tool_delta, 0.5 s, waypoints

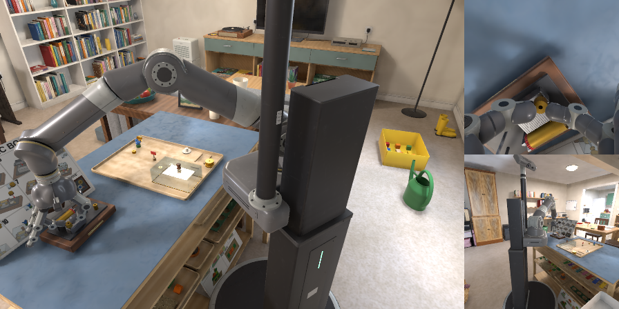R -515 688 679, 0 100 0, -87 0 -49, 10, tips 0 -19 158, 30 104 173, 0 15 160, -30 106 171. Base. Camera 1566, 0 54 84, 100 0 0

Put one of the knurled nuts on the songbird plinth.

R500499501500500626490t500509495i500504498m500486492r500502499 B500500500
